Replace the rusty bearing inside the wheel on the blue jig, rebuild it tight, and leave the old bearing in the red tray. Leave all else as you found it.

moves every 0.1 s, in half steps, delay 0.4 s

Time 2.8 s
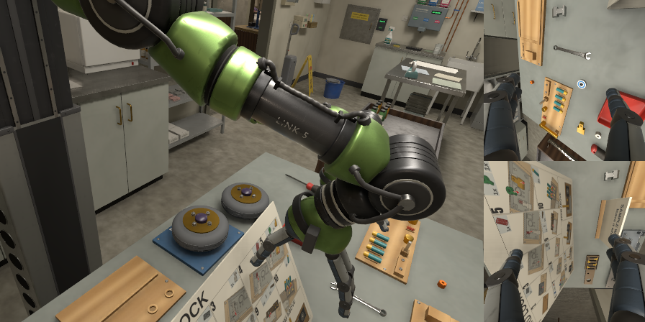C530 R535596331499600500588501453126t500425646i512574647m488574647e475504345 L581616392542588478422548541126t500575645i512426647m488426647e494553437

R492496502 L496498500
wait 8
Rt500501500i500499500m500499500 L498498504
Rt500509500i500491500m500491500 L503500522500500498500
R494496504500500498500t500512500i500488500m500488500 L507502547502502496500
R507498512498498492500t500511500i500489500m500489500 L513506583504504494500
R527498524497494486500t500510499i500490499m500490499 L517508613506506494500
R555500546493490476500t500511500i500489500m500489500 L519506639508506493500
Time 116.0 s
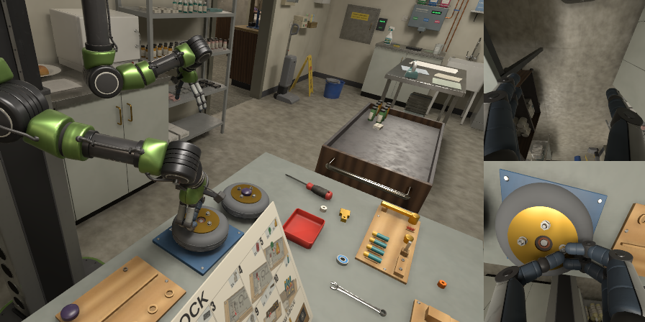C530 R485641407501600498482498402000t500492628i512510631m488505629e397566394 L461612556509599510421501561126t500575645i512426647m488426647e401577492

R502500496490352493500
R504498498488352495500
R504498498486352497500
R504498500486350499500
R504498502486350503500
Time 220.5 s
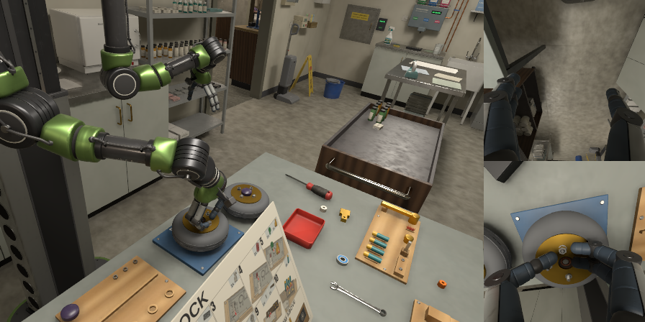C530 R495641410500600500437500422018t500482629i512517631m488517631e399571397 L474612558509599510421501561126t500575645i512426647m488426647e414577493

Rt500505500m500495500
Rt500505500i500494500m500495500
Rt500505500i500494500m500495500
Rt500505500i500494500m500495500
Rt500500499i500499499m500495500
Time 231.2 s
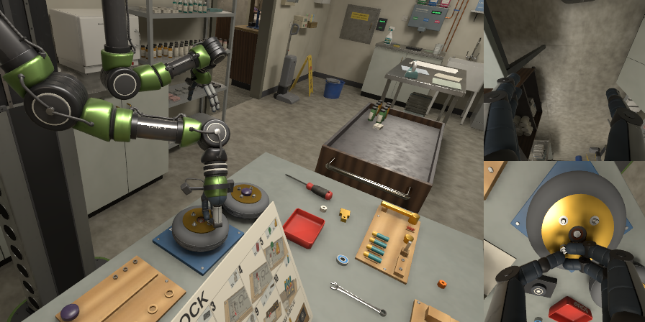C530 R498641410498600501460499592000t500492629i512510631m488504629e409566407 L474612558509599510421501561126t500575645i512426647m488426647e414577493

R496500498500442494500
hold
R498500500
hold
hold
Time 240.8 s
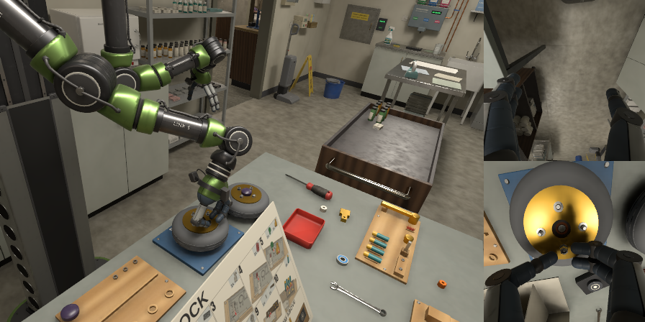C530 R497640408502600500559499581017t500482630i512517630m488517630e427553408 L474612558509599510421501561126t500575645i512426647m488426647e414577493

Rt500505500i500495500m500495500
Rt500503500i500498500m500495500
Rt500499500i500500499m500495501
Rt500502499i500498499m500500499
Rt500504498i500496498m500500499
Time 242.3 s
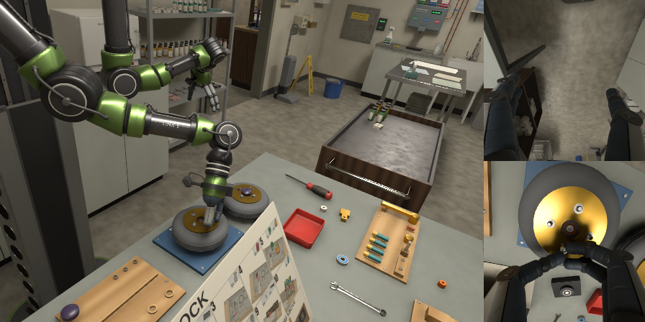C530 R498640409500600501507499600000t500493629i512510631m488505629e417560409 L474612558509599510421501561126t500575645i512426647m488426647e414577493

R490498499500376498500
R492496500500396496500
R494494498500422496500
R496492500500446498500
R496490500500462498500
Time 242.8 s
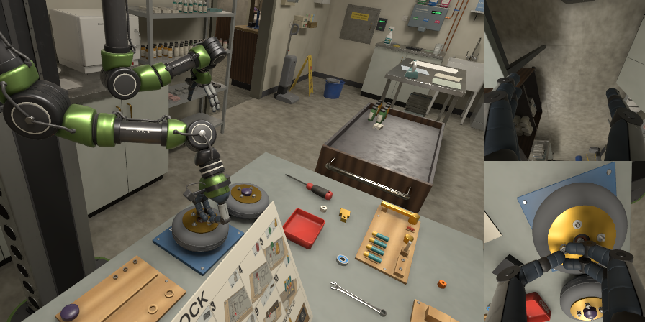C530 R497640410498600500423499564000t500492629i512510631m488505629e400570405 L474612558509599510421501561126t500575645i512426647m488426647e414577493

R496488500500478500500
R496482500t500502499i500496498m500501501
R496476500m500502501
R494474500
R490476503
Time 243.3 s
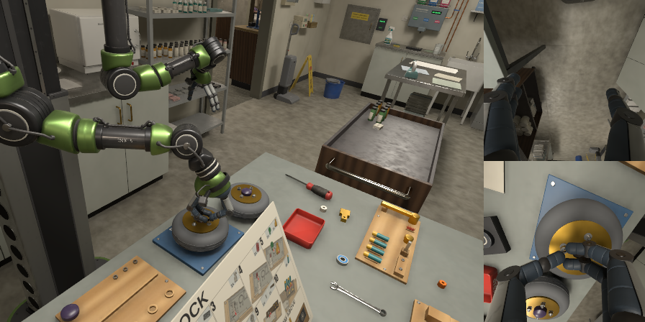C530 R496639410500600499401500512000t500492629i512510631m488505629e394573401 L474612558509599510421501561126t500575645i512426647m488426647e414577493

R486478507
R488486507
R492492505
hold
hold
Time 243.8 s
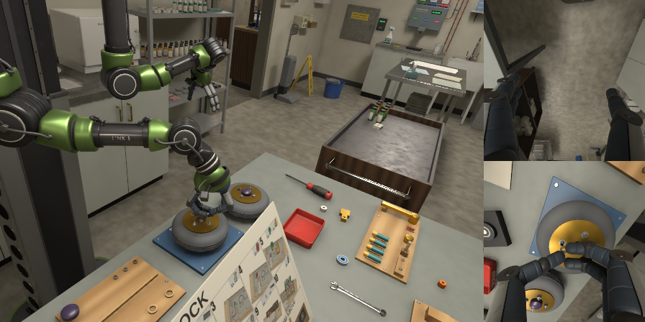C530 R495635411500600499400500508000t500492629i512510631m488506630e392573401 L474612558509599510421501561126t500575645i512426647m488426647e414577493

hold
R485500487500514500500
R472500474500532498500
R449500453500556498500
R432498438500574498500
R415500421500584500500
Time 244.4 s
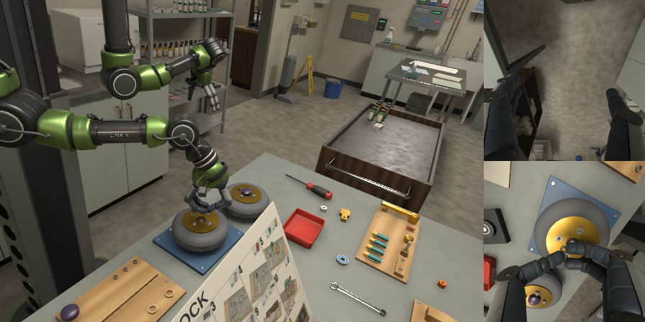C530 R494633412500600499400500508000t500492629i512510631m488506630e391574401 L474612558509599510421501561126t500575645i512426647m488426647e414577493

R407500412500588500500m500499500
R402502406500590500500t500503498i500495497
R402508408500592500500
R411534416500592500500t500504498i500494497m500499499
R426562431500590502500m500499499
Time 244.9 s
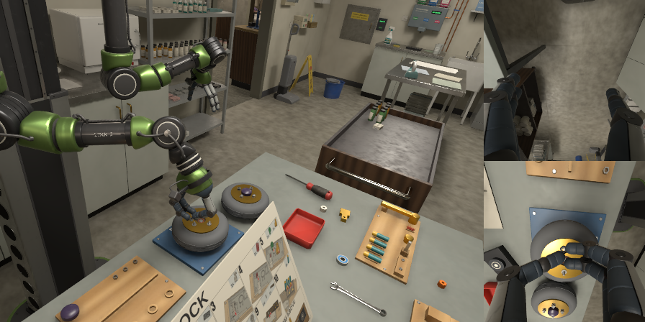C530 R484633402500600500411500546000t500492629i512510631m488506630e382576400 L474612558509599510421501561126t500575645i512426647m488426647e414577493

R453588455498590502500t500505497
R475596478498588502500
R492584494498576500500
R498564500498558500500
R498544500500536500500
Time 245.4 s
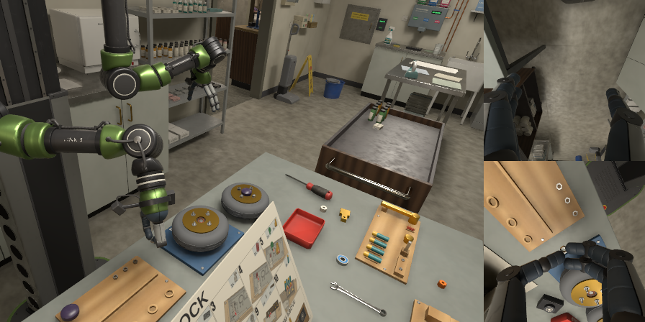C530 R465638384501600501459499591000t500492629i512510631m488505629e371577398 L474612558509599510421501561126t500575645i512426647m488426647e414577493

R498530500t500504498
R496520500t500502499i500495497m500501501
R498512500
hold
Ri500496498
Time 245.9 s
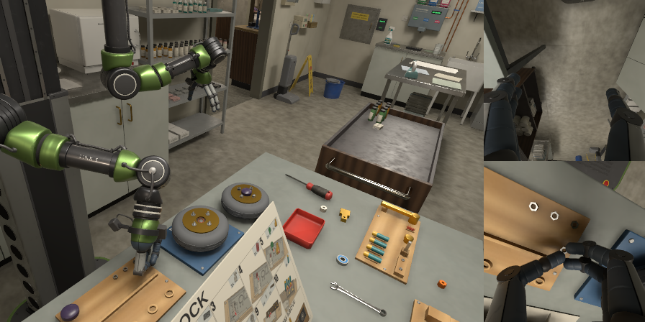C530 R462655381500600500509500600000t500493629i512510632m488505629e380576398 L474612558509599510421501561126t500575645i512426647m488426647e414577493

hold
hold
Rt500501499i500498499
Rt500500501i500499500
Rt500498500i500502500m500502500
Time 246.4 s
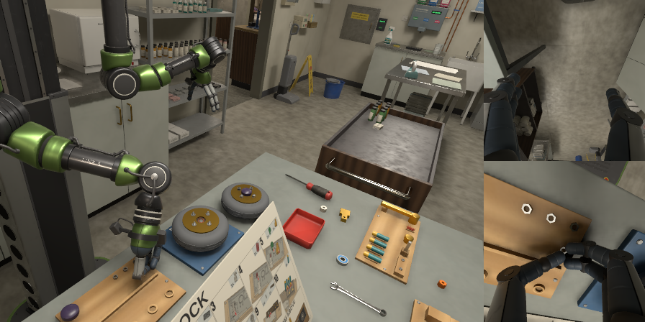C530 R462658381500600500512500599000t500492630i512510631m488506630e382576398 L474612558509599510421501561126t500575645i512426647m488426647e414577493

Rt500497500i500503500m500503500
Rt500495500i500505500m500505500
Rt500491500i500508500m500509500
Rt500491500i500506500m500509501
Ri500504499m500507501
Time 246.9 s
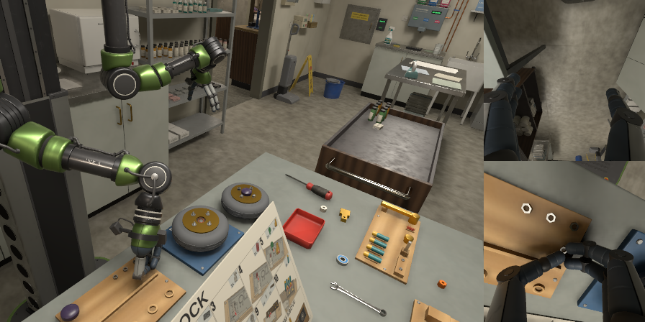C530 R462658381500600500512500599000t500492630i512511631m488506630e382576398 L474612558509599510421501561126t500575645i512426647m488426647e414577493

Ri500501499
Rm500502500
hold
R498498500
R498496500
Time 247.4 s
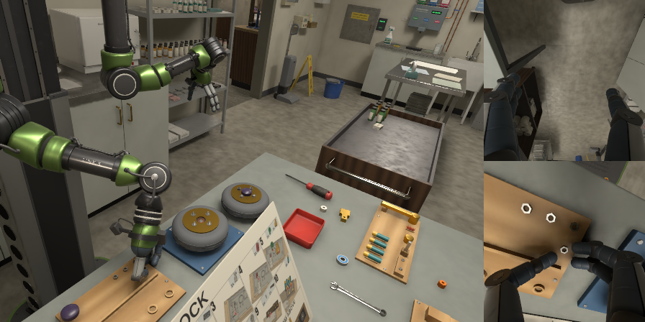C530 R462658381500600500511500599019t500481630i512518631m488517631e382576398 L474612558509599510421501561126t500575645i512426647m488426647e414577493

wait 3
R496484500500494500500
R496464500500486500500t500503499i500498500m500498500
R498434500500476500500t500502500
R498410500500470500500t500502499
R503390508500464500500t500500501i500499500m500500501
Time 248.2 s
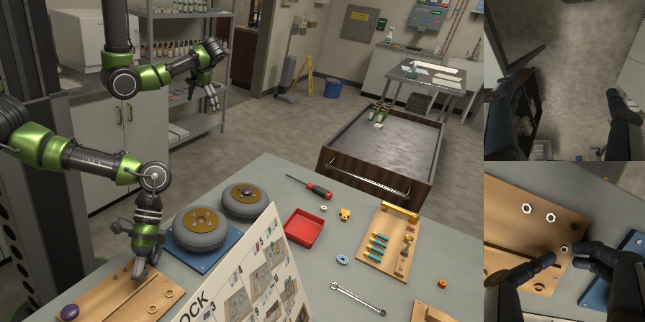C530 R462657381500600500511500599020t500481630i512518631m488518630e382576398 L474612558509599510421501561126t500575645i512426647m488426647e414577493

R511384521500462500500m500500501
R531406552500462500500m500499500
R549438581500462500500m500500499
R564472604500462500500
R569488614500462500500t500501499
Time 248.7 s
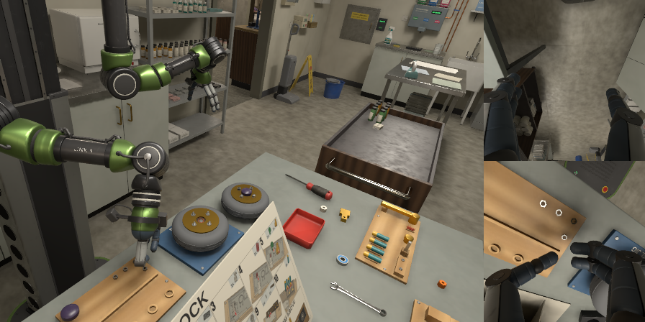C530 R462643381500600500495500600016t500483629i512516630m488516631e376577398 L474612558509599510421501561126t500575645i512426647m488426647e414577493

R569498616500464500500
R567500614500464500500
R556506598502462498500
R543512577502464498500
R525522548502468498500
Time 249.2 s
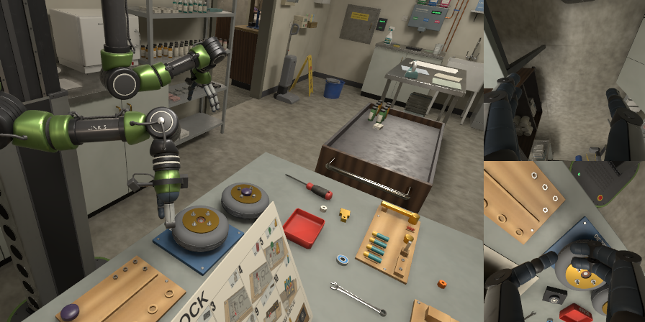C530 R473631398500600500467500594016t500482630i512516630m488516630e382576400 L474612558509599510421501561126t500575645i512426647m488426647e414577493

R512526525502476500500
hold
R500510500500494498500
R498502498500498498500
hold
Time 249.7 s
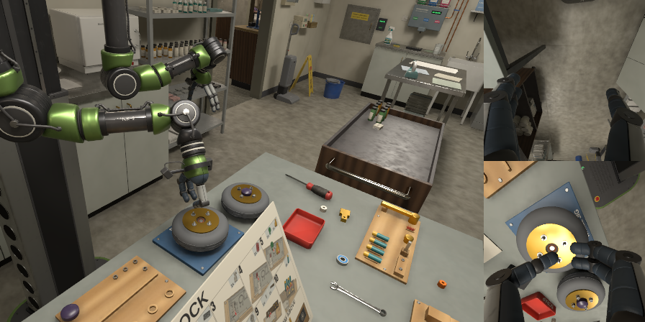C530 R485633418500600499443500582016t500483629i512516630m488516630e392573406 L474612558509599510421501561126t500575645i512426647m488426647e414577493

hold
R496508498504500502500
R496518498508500504500
R498528496510500507500
R498530496508500506500
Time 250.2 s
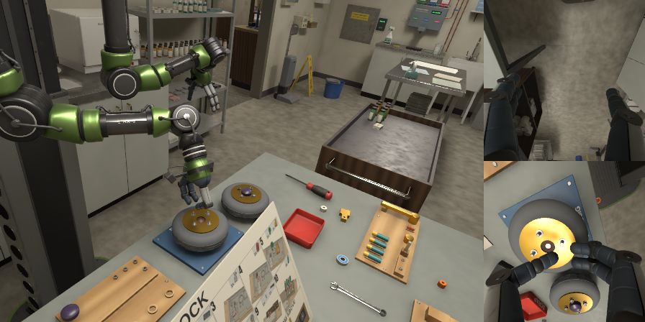C530 R485635419500600500438500578016t500483629i512516630m488516630e392573406 L474612558509599510421501561126t500575645i512426647m488426647e414577493

R498528498506500504500
R496520500
R498514500
R498508500
R496506500t500499501
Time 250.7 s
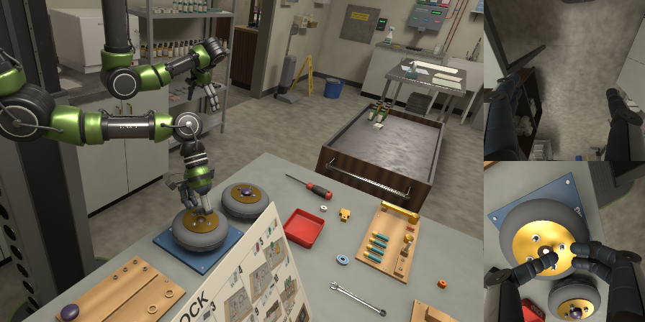C530 R485640418496600505438494578016t500483629i512516630m488516630e394573406 L474612558509599510421501561126t500575645i512426647m488426647e414577493

R496506500
hold
Rt500498502
hold
Rt500497503
Rt500498503i500499500m500499500
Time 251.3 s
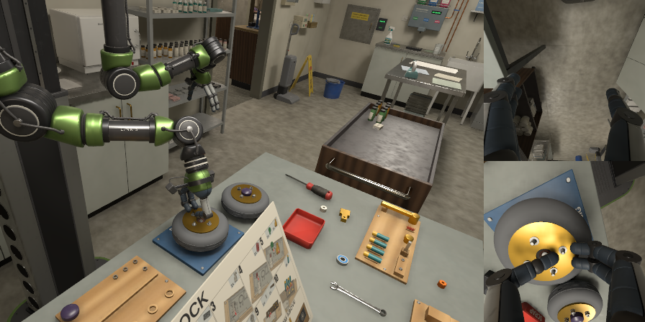C530 R486642418496600505438494578015t500484628i512516630m488516630e394572406 L474612558509599510421501561126t500575645i512426647m488426647e414577493

Rt500503502i500495500m500496500
hold
R494506502t500501501i500495500m500496500
Rt500497501i500495500m500496500
Ri500495500m500496500
Ri500495500m500496500
Ri500495500m500496501
Ri500500499m500496501
Ri500499499m500501500
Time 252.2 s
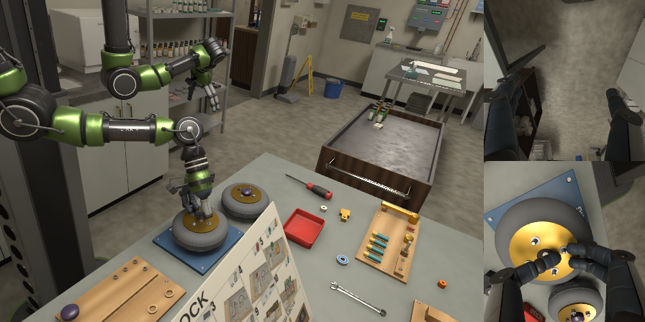C530 R486642418496600505438494578007t500487628i512510631m488512630e394572406 L474612558509599510421501561126t500575645i512426647m488426647e414577493

Rt500501500i500498498m500500498
Rt500502500i500496498m500499498
hold
Rm500499500
Rm500499500
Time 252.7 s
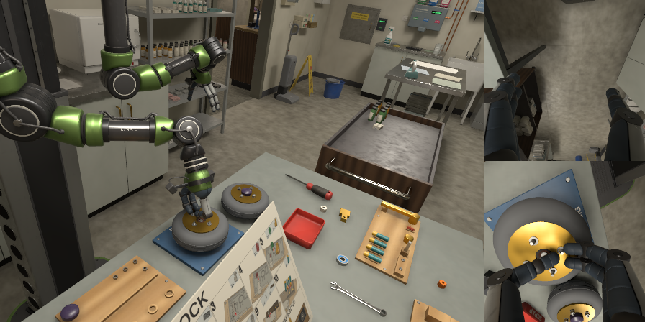C530 R485642418496600505438494578005t500485628i512508631m488507631e394572406 L474612558509599510421501561126t500575645i512426647m488426647e414577494

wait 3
R496500498
R496496498
R496494498
R498492498
R498492498t500501500
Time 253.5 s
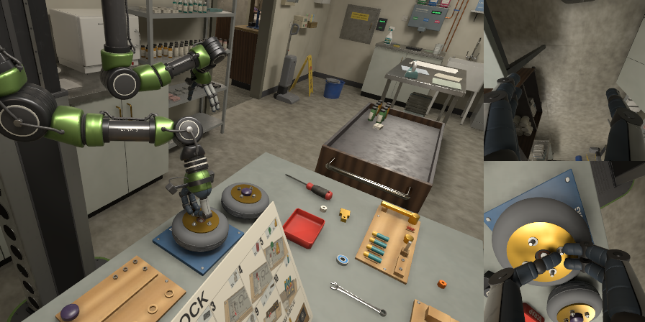C530 R485642419496600505438493578002t500487627i512507630m488506629e394572406 L474612558509599510421501561126t500575645i512426647m488426647e414577493

R498490498i500497499
R498488500m500499500
R498486500i500498500
R498480500t500501500
R498476500i500498499m500499500
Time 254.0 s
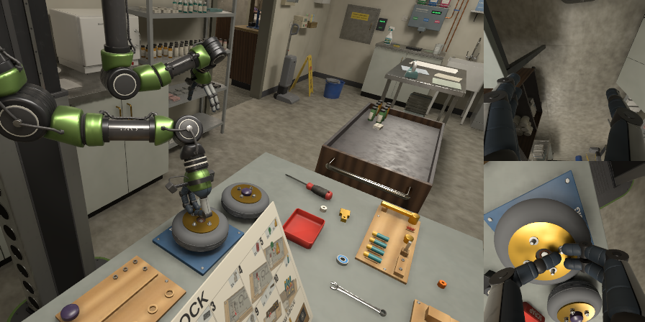C530 R485641418496600505438493578001t500487628i512505630m488506629e394572406 L474612558509599510421501561126t500575645i512426647m488426647e414577493

R496466498
R496460498t500501502i500501501m500499501
R496466498t500503502
hold
R498494500t500504501
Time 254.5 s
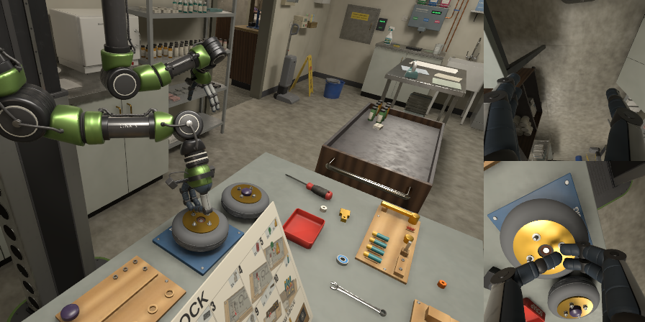C530 R485638418496600506438493578000t500489628i512503629m488505629e394573406 L474612558509599510421501561126t500575645i512426647m488426647e414577493

R498498500t500501500
Rt500502498i500498499m500498499
Rt500503498m500497499
hold
Rt500502499
